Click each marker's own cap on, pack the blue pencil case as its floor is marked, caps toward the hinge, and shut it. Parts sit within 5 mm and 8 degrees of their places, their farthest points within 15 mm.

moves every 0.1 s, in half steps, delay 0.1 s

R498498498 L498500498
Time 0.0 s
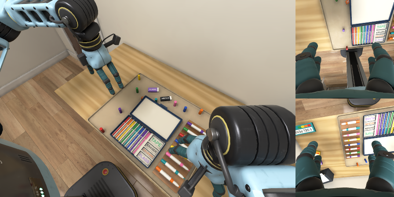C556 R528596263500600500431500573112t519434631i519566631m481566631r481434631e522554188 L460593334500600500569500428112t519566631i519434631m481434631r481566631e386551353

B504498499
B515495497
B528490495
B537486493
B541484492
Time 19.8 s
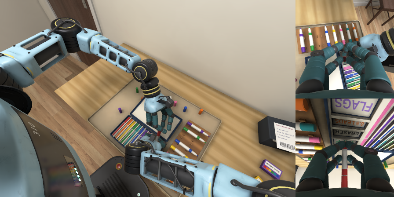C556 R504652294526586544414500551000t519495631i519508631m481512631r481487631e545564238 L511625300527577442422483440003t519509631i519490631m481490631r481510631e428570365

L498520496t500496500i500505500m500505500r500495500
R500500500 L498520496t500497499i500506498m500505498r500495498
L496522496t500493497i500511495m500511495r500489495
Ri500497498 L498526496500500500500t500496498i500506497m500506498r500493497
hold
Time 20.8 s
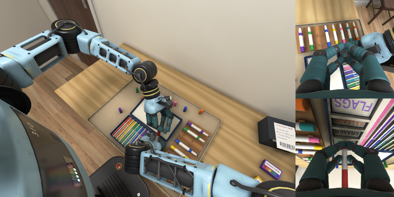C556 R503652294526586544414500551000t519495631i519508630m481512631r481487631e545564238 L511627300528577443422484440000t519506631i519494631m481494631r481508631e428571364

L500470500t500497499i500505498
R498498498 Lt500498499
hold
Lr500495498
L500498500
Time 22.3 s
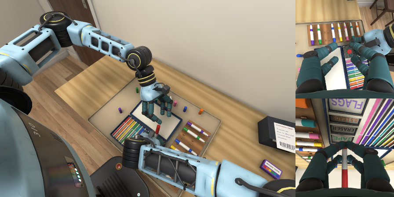C556 R500647294522590539414499551000t519495631i519508631m481512631r481487631e545560238 L508618311533578447426486434031t519524631i519476631m481477631r481523631e421566367

R396478542439502551500 L448500647512470497500t500499500i500501500
R385478547434502558500 L449512649512470497500i500501500
R381482552433502562500 L449526649512468497500
R381492554433502562500 L449542651514468496500
R385504553435502562500 L450550643512470497500e429508492
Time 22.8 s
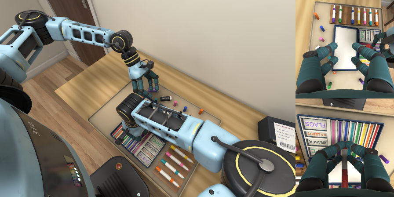C556 R480644302490599497417493555000t519495631i519508631m481512631r481487631e538561252 L498619340545580461441493419030t519523631i519477631m481477631r481523631e400566369

R393518550436502560500 L455552632512474499500e447506492
R408528543447502550500 L464544605510478499500
R431536530460502539500 L474532571508484499500
R456538517477502525500 L486518538
R479538506 L494508515
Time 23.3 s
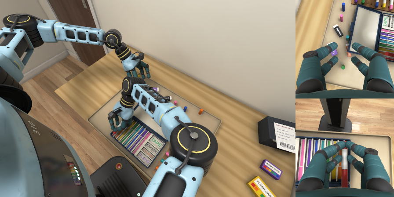C556 R461648311457582461421487560000t519495631i519508631m481512631r481487631e521580267 L490628364551582473455499411030t519523631i519477631m481477631r481523631e388567368

R492530501496500504500
R498522498
R500512498500500500500 L500498498
hold
hold
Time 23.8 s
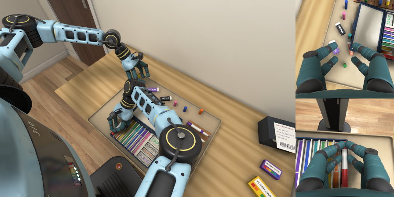C556 R459653312454579458422487561000t519495631i519508631m481512631r481487631e515585269 L490629365552582475456500410030t519523631i519477631m481477631r481523631e388568368

hold
hold
Rt500501499
R502500496
L502498496
Rt500502499
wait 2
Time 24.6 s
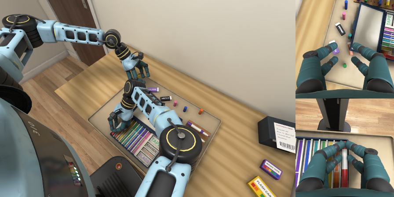C556 R459653312454579459422486561000t519494631i519508630m481512631r481487631e515585269 L490629365552582475456500410030t519523631i519477631m481477631r481523631e388568368

hold
R500496496t500500499i500499499m500495498r500505498 L507498493500498500500t500503500i500497500m500497500r500503500
R500494496t500492500i500506500m500502499r500499499 L519498488
Rt500484501i500514501m500508500r500493500 L549498474500492500500r500502500
Rt500483501i500516501m500510500r500491500 L582498460500488500500m500499500
R502492498m500509500r500491500 L616498444500484500500
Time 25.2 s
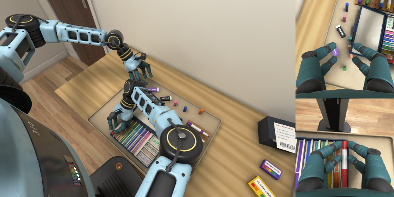C556 R459653311454579459422487561015t519484631i519515631m481516631r481484631e516585269 L495629363552582476458500409035t519526631i519474631m481474631r481526631e390568368

R502484496t500495500i500506500r500495500 L639498434502482500500e635492503
R505468493500504500500e518480496 L653498428502478500500e650492489
R511456487500510502500m500501500e533470488 L659498426502478498500e659494478
R527454471498524504500t500501500i500499500e560470465 L660496423502476498500
R545466455495540507500 L662500421502476498500
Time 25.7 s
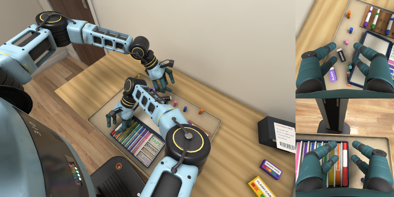C556 R460648311453579460424486563031t519476631i519524631m481523631r481477631e518583268 L523629351554582483470500405036t519526631i519474631m481474631r481526631e416567368

R563478436493556509500 L662510421502476498500
R576488423493566509500 L660524421500478498500
R583494414491574511500 L649544429500480498500
R585496412491576511500e589496329 L630560437502482498500
R585498412489578511500e570490321 L591568451502486498500
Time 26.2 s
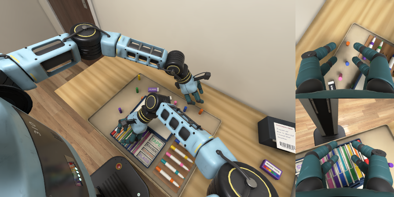C556 R473644298436574480456486589030t519477631i519523631m481523631r481477631e539580247 L555634337556583490484499401036t519526631i519474631m481474631r481526631e447570353

R585498414489578511500e548486319 L557564467502490496500
R585498416489578511500e527482316 L526548485
R585498416491576511500e507480314 L509532495502496498500
R587498416491576511500e487476316
R587502416491576511500 L496508500
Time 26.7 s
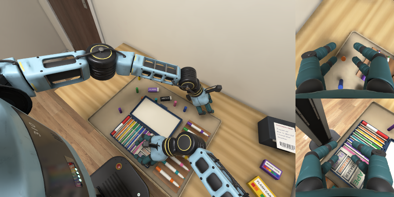C556 R491644282429569513509490599030t519477631i519523631m481523631r481477631e549577210 L565644332557582494489500401036t519526631i519474631m481474631r481526631e459578337

R587506418491576511500 L496502500
R581514420491572511500
R569522432491560509500
R552526448493546505500
R533524468494530503500
